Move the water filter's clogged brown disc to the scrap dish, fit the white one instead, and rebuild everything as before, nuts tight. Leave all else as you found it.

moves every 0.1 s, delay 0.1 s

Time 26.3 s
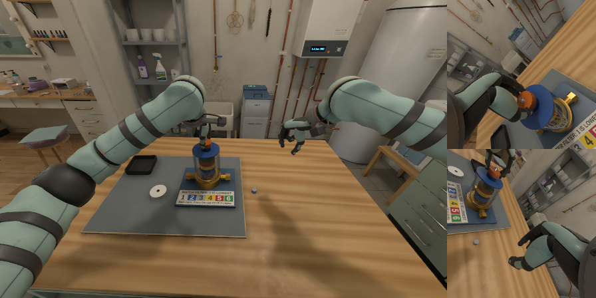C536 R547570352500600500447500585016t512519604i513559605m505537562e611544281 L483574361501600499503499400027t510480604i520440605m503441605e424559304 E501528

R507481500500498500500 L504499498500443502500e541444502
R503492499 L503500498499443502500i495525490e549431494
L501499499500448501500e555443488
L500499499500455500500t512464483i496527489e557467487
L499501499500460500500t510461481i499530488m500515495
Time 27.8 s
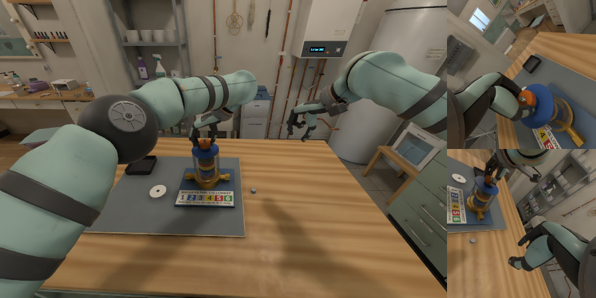C535 R550561353500600500444499583017t512519604i513559605m505537562e610541282 L483574361500600500600500494027t515479604i515438605m501442605e464526299 E501528

Lt503464484i499528489
hold
Lt504471489i499523492m501510496
Lt507491498i490507498m499504499
Lt508502501i490496501m499500500
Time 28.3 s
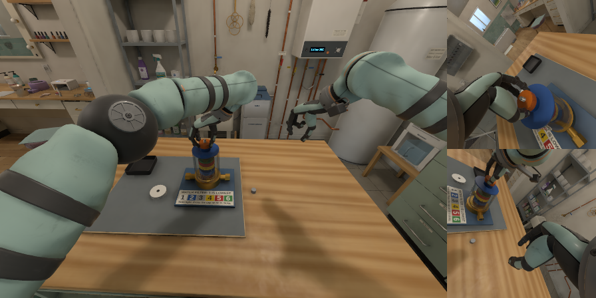C535 R550561353500600500444499583017t512519604i513559605m505537562e610541282 L483574361500600500600500494024t504478603i526443605m504441605e464527299 E501528

Lt507502500i495496500m499499500
Lt505502500i498497500m500498500
Lt503502500i499498500m500498500
Lt502506500i498495500m500495500
Lt501509501i499492500m501492500
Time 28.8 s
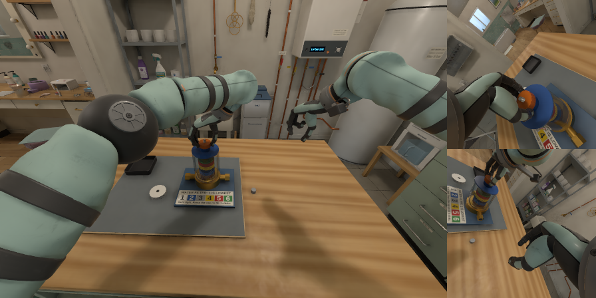C535 R550562353500600500444499583017t512519604i513559605m505537562e610540281 L483574361500600500600500494033t511483604i517435605m502438605e464526298 E501528

Lt501506501i501495500m501494500
Li502499500m501498500
L498498498500503500500i502503500
L498499498500521500500t500499500e479482499
L498499498500542500500
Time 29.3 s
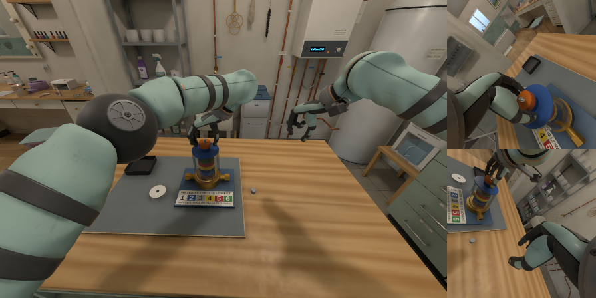C535 R550562353500600500444499583017t512519604i513559605m505537562e610540281 L483574361500600499600500492046t513490605i517430606m503432605e463526298 E501528

L498498498500553499500
L499498498500556499500
L499499498499557499500
L500499498499557499500
L499499499500556499500
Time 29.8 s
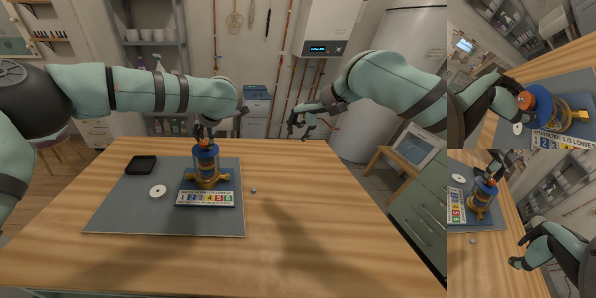C535 R550561353500600500444499583017t512519604i513559605m505537562e610540281 L483573361499600500551500414045t513489605i518432606m503432605e434517298 E501528

L498499499500556500500
L498499499499557500500
L498499499499557499500
L498500499499557499500
L498501500499557500500
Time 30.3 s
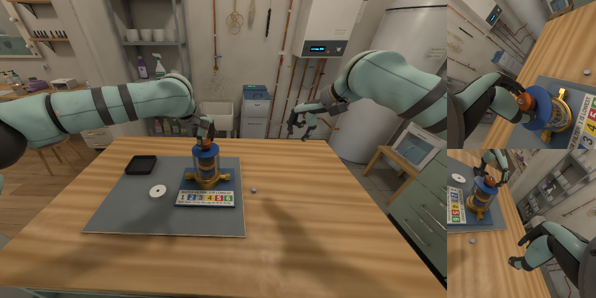C536 R551561353500600500444499583017t512519604i513559605m505537562e610540281 L483573360499600500447499415045t513489605i518432606m503432605e411532298 E501528

L499501500499556499500
L500500499499556499500
L500499499500551500500
L500499498500543500500e553505511
L500498498500537500500e563499508
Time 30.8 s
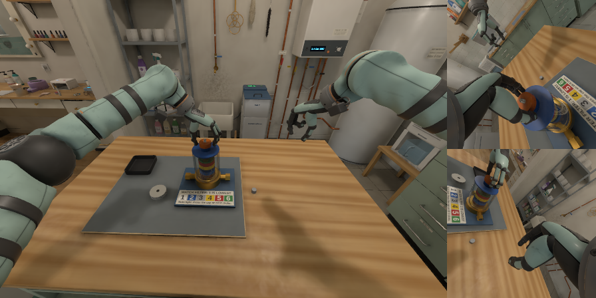C536 R551561353500600500444500583017t512519604i513559605m505537562e610540281 L483573361500600500400500503045t513489605i518432606m503432605e423545303 E501528

L500500497500526501500
L500502496500511502500
hold
hold
hold
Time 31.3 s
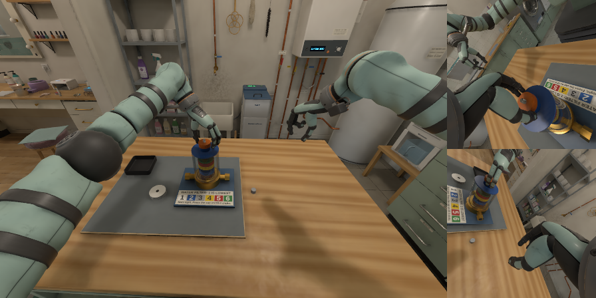C536 R550561353500600500444499583017t512519604i513559605m505537562e610540281 L483573361501600500409501541045t513489605i518432606m503432605e441544306 E501528

Li500501500m500501500
Lt500496500i500505500m500505500
Lm500505500
Lt500495500i500505500m500505500
Lt500496500i500505500m500505500
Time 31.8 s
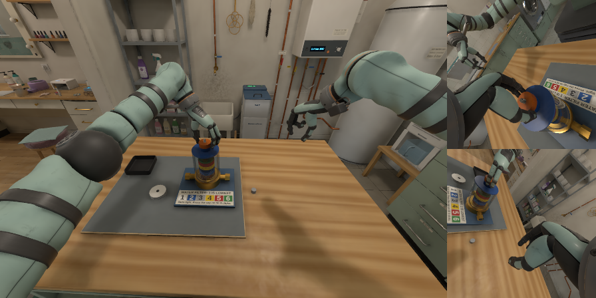C536 R550561353500600500444500583017t512519604i513559605m505537562e610540281 L483573361500600500408500540039t513487605i518436606m503436605e441544306 E501528

Lt500498500i500502500m500501500
Lt501485497i500509498m500504499
Lt503467488i499521493m500509496
Lt505455477i499530487m501515494
L499498497500488500500t505458480i499528488m501513495e482513501
